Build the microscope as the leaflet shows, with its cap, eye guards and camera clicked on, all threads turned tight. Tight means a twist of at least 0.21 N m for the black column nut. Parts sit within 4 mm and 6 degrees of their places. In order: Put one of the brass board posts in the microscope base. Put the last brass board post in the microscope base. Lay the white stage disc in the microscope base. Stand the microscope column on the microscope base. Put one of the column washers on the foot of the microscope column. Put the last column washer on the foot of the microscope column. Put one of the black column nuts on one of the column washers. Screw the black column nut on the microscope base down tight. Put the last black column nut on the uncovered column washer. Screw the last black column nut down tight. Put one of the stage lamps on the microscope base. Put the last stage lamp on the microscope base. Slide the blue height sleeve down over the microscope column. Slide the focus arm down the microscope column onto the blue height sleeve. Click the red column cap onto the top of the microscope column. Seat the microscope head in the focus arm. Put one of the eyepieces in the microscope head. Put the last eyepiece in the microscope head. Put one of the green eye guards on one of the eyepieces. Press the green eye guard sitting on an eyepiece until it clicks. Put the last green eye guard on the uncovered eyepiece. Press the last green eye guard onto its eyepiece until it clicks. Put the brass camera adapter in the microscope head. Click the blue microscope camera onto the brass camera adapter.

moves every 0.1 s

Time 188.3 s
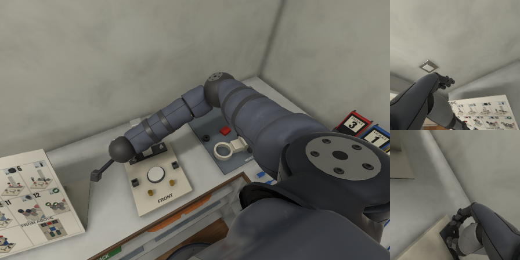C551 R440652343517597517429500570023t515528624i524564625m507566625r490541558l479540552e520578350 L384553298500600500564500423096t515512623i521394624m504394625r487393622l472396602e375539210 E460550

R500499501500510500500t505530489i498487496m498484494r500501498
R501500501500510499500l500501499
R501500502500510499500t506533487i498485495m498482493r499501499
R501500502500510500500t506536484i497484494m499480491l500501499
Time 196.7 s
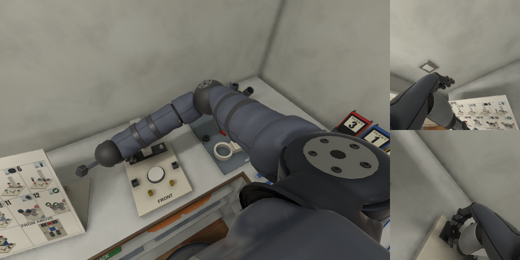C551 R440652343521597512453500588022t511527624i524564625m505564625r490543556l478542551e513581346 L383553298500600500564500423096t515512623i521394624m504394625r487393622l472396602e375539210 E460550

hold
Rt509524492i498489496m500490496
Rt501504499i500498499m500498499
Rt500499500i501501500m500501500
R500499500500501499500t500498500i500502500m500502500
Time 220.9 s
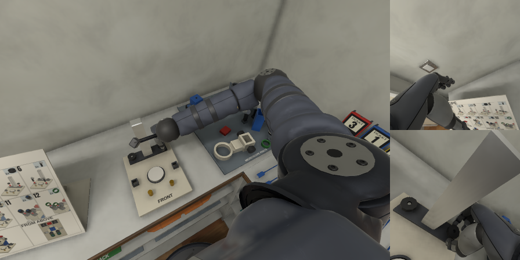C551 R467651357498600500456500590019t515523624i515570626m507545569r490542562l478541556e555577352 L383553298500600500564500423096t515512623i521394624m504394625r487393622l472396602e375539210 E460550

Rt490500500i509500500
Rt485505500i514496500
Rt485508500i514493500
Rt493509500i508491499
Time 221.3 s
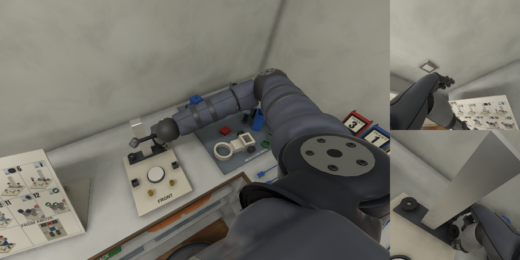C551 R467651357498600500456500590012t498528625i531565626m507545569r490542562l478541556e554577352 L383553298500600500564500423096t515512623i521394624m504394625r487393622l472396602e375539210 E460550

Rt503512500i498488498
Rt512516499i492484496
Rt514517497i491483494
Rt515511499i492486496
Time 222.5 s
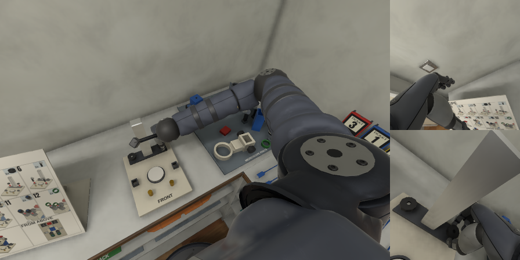C551 R467651357498600500456499590015t514526625i516567626m507545569r490542562l478541556e555577352 L383553298500600500564500423096t515512623i521394624m504394625r487393622l472396602e375539210 E460550

Rt502499500i498501500
Rt500496499i499504499
Rt498496499i501504499
Rt492498500i506501500
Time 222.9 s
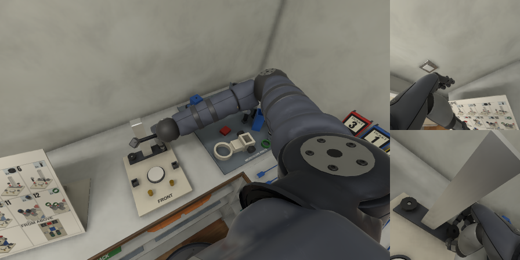C551 R467651357498600500456500590020t514523624i516571625m507545569r490542562l478541556e555577352 L383553298500600500564500423096t515512623i521394624m504394625r487393622l472396602e375539210 E460550

R500500500t486502500i512497500
Rt484507500i514493500
Rt489509500i510492500
Rt499511500i502490499
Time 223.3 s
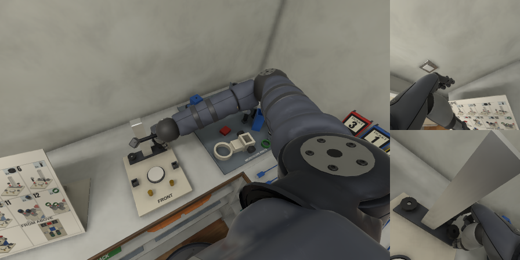C551 R467651357498600500456500590012t497528625i531565626m507545569r490542562l478541556e554577352 L383553298500600500564500423096t515512623i521394624m504394625r487393622l472396602e375539210 E460550

Rt509515499i494486497
Rt514517498i491483495
Rt516511499i493486496
Ri493487495
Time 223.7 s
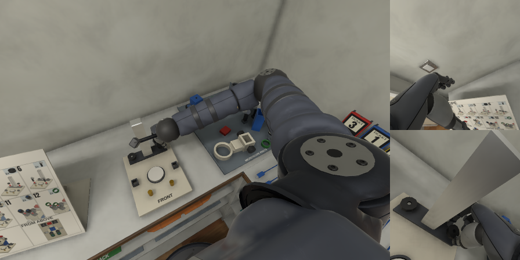C551 R467651357498600500456499590006t501532625i529561626m507545569r490542562l478541556e554577352 L383553298500600500564500423096t515512623i521394624m504394625r487393622l472396602e375539210 E460550

Rt516512498
Rt514514497i492486494
Rt514515495
Rt513517494i493484493
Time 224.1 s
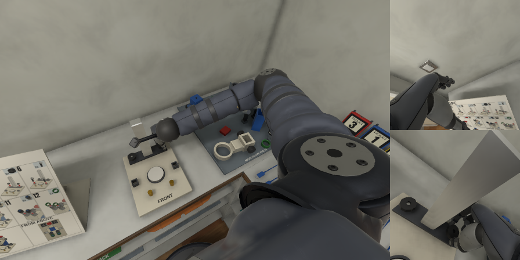C551 R467651357498600500456499590012t507528625i524564626m507545569r490542562l478541556e555577352 L383553298500600500564500423096t515512623i521394624m504394625r487393622l472396602e375539210 E460550

Rt513518494
R500500499t512519494i496482494
hold
Rt502500499i496501500
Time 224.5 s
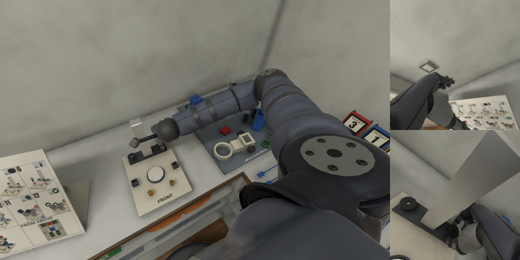C551 R467651357498600500456499590014t515527625i517566626m507545569r490542562l478541556e554577352 L383553298500600500564500423096t515512623i521394624m504394625r487393622l472396602e374539209 E460550

Rt500496499i498504499
Rt500496499i499504499
Rt496497500i504502500
Rt489501500i510499500
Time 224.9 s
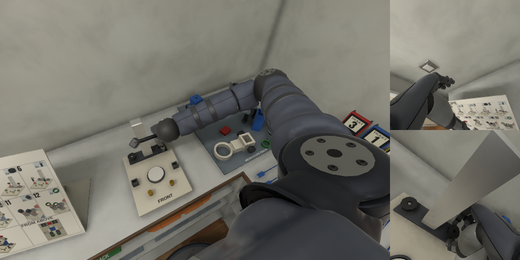C551 R467651357498600500456500590021t512522624i518571626m507545569r490542562l478541556e554577352 L383553298500600500564500423096t515512623i521394624m504394625r487393622l472396602e375539210 E460550

Rt484505500i514495500
Rt485508500i513492500
Rt494510500i506491500
Rt505514500i497487498
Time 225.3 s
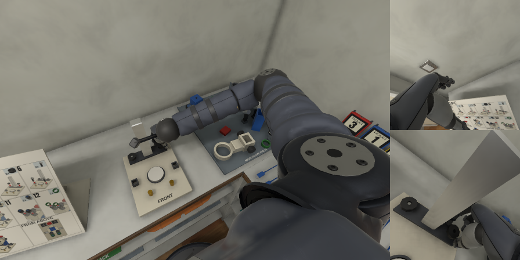C551 R467651357498600500456500590007t497531625i532561626m507545569r490542562l478541556e554577352 L383553298500600500564500423096t515512623i521394624m504394625r487393622l472396602e375539210 E460550

Rt513517498i491483495
Rt517511499
Ri493487495
Rt515511498i493486495
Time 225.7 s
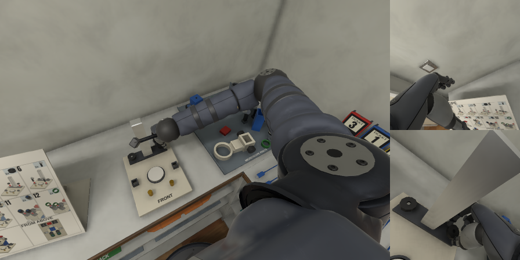C551 R467651357498600500456499590007t502531625i529561626m507545569r490542562l478541556e554577352 L383553298500600500564500423096t515512623i521394624m504394625r487393622l472396602e375539210 E460550

Rt514513497i492486494
Rt515514496
Rt515516495i493485493
Rt515517495i494484494
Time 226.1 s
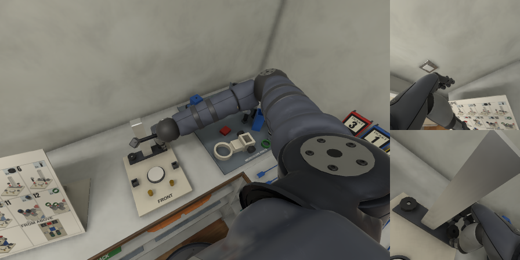C551 R467651357498600500456499590012t507528625i523565626m507545569r490542562l478541556e555577352 L383553298500600500564500423096t515512623i521394624m504394625r487393622l472396602e375539209 E460550

Rt513518494i494483494
Rt512519494
Rt504500499i496500499
Rt501498500i498502500
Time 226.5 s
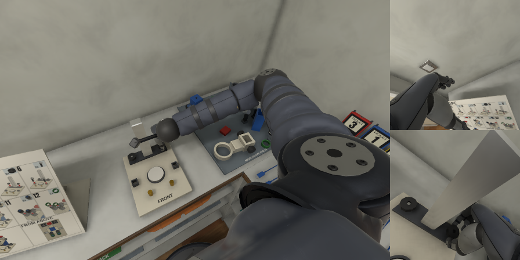C551 R467651357498600500456499590016t515525625i515568626m507545569r490542562l478541556e555577352 L383553298500600500564500423096t515512623i521394624m504394625r487393622l472396602e375539209 E460550

Rt500496500i499504500
Rt498497500i502502500
Rt492499500i508500500
Rt486504500i514496500
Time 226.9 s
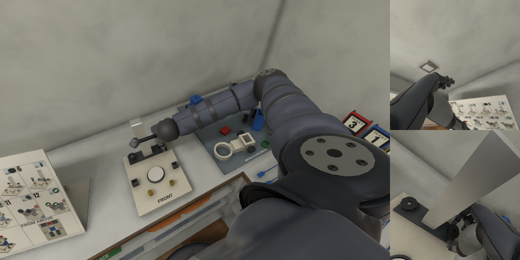C551 R467651357498600500456500590020t509522625i520570626m507545569r490542562l478541556e554577352 L383553298500600500564500423096t515512623i521394624m504394625r487393622l472396602e375539210 E460550

Rt485508500i515493500
Rt490509499i509492499
Rt501512499i500489498
Rt510515498i493485496
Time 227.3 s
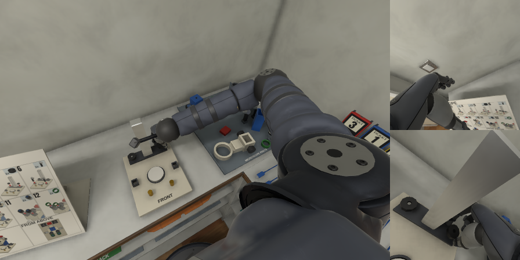C551 R467651357498600500456500590005t498533624i531560625m507545569r490542562l478541556e554577352 L383553298500600500564500423096t515512623i521394624m504394625r487393622l472396602e375539210 E460550

Rt514517498i491483495
Rt516511500i492487496
Rt516511499i492487495
Rt515512497
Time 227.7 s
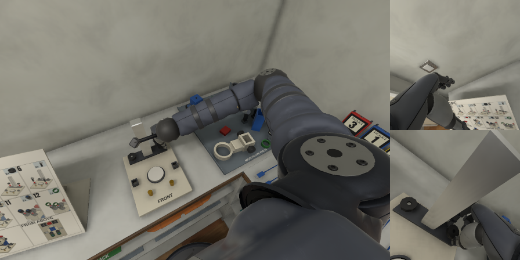C551 R467651357498600500456499590008t503530625i528562626m507545569r490542562l478541556e554577352 L383553298500600500564500423096t515512623i521394624m504394625r487393622l472396602e375539210 E460550

Rt515514496i493486494
Rt514515495i492485493
Rt514517495
Rt513518494i495483494
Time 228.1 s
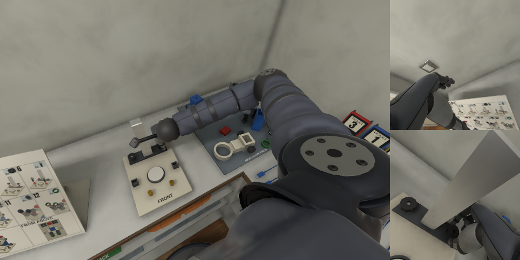C551 R467651357498600500456499590013t511527625i520565626m507545569r490542562l478541556e555577352 L383553298500600500564500423096t515512623i521394624m504394625r487393622l472396602e375539210 E460550

Ri497482494
Rt509520494
Rt501499500i497501500
Rt499496499i499504500
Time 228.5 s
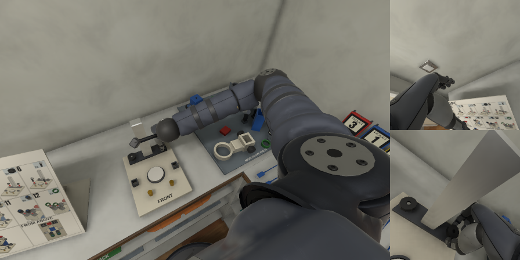C551 R467651357498600500456499590016t516525625i515568626m507545569r490542562l478541556e554577352 L383553298500600500564500423096t515512623i521394624m504394625r487393622l472396602e375539209 E460550

Rt498496499i501504500
Rt494498500i506502500
Rt487502500i511498500
Rt484506500i515494500
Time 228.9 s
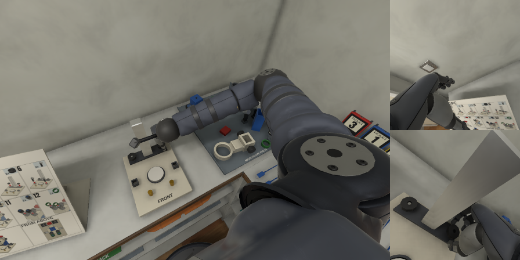C551 R467651357498600500456500590018t506524625i524569626m507545569r490542562l478541556e554577352 L383553298500600500564500423096t515512623i521394624m504394625r487393622l472396602e375539210 E460550

Rt487508500i512492500
Rt497510500i504491499
Rt507514499i495486497
Rt513517498i491483495
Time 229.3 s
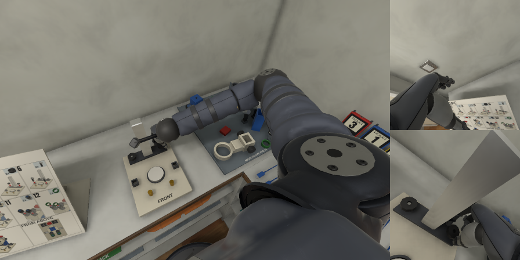C551 R467651357498600500456500590005t499533625i531560626m507545569r490542562l478541556e554577352 L383553298500600500564500423096t515512623i521394624m504394625r487393622l472396602e375539210 E460550

Rt516511499i492486495
hold
Rt515512498i492486495
Rt515513497i492486494
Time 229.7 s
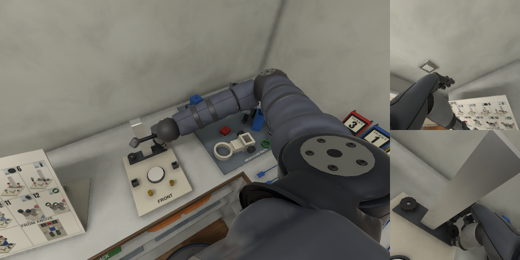C551 R467651357498600500456499590008t503530625i528562626m507545569r490542562l478541556e554577352 L383553298500600500564500423096t515512623i521394624m504394625r487393622l472396602e375539210 E460550

Rt515514496i492485494
Rt515516495i493484493
Rt514517494i493483493
Rt513519494
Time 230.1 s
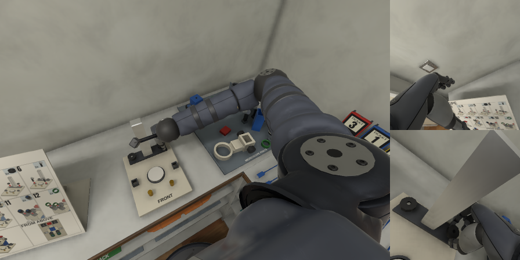C551 R467651357498600500456499590013t509527625i521565626m507545569r490542562l478541556e554577352 L383553298500600500564500423096t515512623i521394624m504394625r487393622l472396602e375539209 E460550

Ri497482494
Rt503500500i497500500
Rt501498499i498503499
Rt499496499i499504499
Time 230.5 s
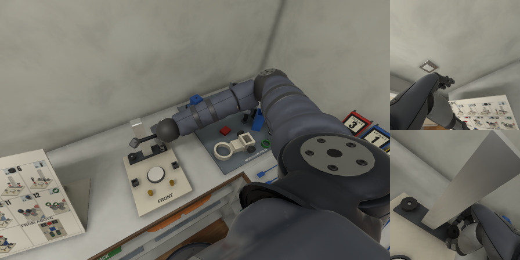C551 R467651357498600500456500590018t515524625i515570626m507545569r490542562l478541556e554577352 L383553298500600500564500423096t515512623i521394624m504394625r487393622l472396602e375539210 E460550

Rt496497499i503502499
Rt490500500i509499500
Rt485505500i514495500
R500500500t485508500i514492500
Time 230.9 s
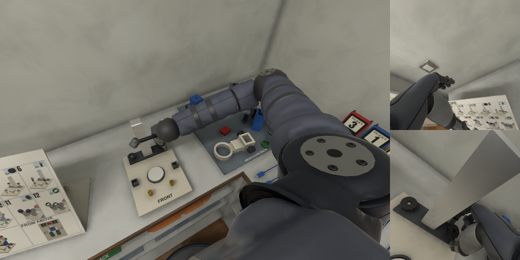C551 R467651357498600500456500590016t502525625i527568626m507545569r490542562l478541556e554577352 L383553298500600500564500423096t515512623i521394624m504394625r487393622l472396602e375539210 E460550

Rt492509500i507491500
Rt503512500i498488499
Rt512516499i492484496
Rt514517497i491483494
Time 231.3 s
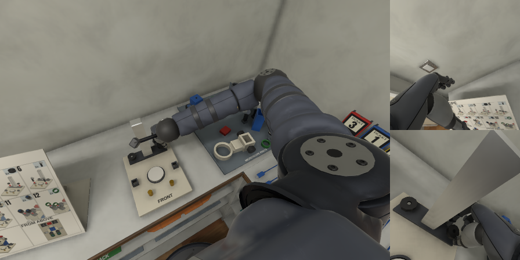C551 R467651357498600500456500590004t499534625i530560626m507545569r490542562l478541556e554577352 L383553298500600500564500423096t515512623i521394624m504394625r487393622l472396602e375539210 E460550

Rt516511499i493487495
Rt516510499i493487495
Rt515511497i492486494
Rt515513496
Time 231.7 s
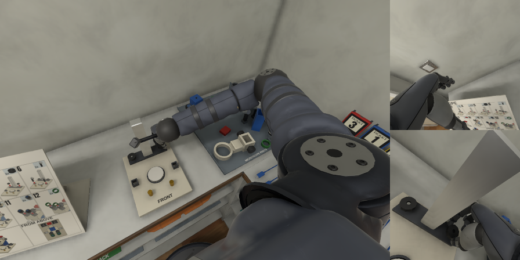C551 R467651357498600500456499590009t504530625i527562626m507545569r490542562l478541556e555577352 L383553298500600500564500423096t515512623i521394624m504394625r487393622l472396602e375539210 E460550

Rt514515495i492485493
Rt514516495i493484494
Ri494483494
Rt512519494i496482494
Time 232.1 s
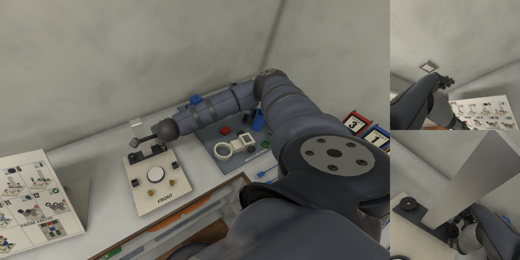C551 R467651357498600500456499590014t512527625i518566626m507545569r490542562l478541556e554577352 L383553298500600500564500423096t515512623i521394624m504394625r487393622l472396602e375539209 E460550

hold
Rt502498499i498502499
Rt500496500i500505500
Rt497496500i501504500
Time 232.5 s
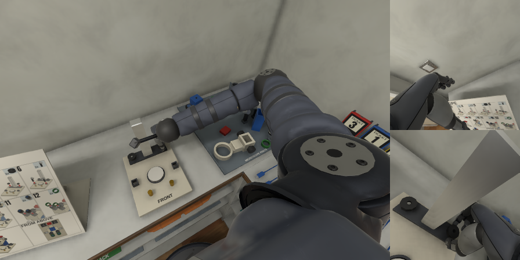C551 R467651357498600500456500590018t515524625i515570626m507545569r490542562l478541556e554577352 L383553298500600500564500423096t515512623i521394624m504394625r487393622l472396602e375539210 E460550

Rt492498500i506501500
Rt486502500i512497500
Rt484507500i515493500
Rt489509500i511492500
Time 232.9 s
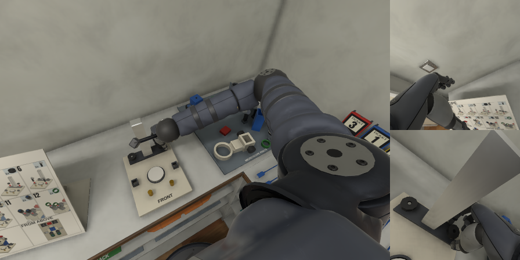C551 R467651357498600500456500590014t499526625i530566626m507545569r490542562l478541556e554577352 L383553298500600500564500423096t515512623i521394624m504394625r487393622l472396602e375539210 E460550

Rt499511499i502490499
Rt509515499i494486497
Rt514517498i491483495
Rt516511499i492486495
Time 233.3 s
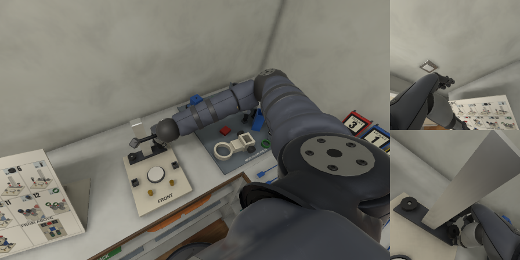C551 R467651357498600500456500590005t499533625i530560626m507545569r490542562l478541556e554577352 L383553298500600500564500423096t515512623i521394624m504394625r487393622l472396602e375539210 E460550

hold
Rt515512498i492486494
Rt514514497
Rt514515495i492485493
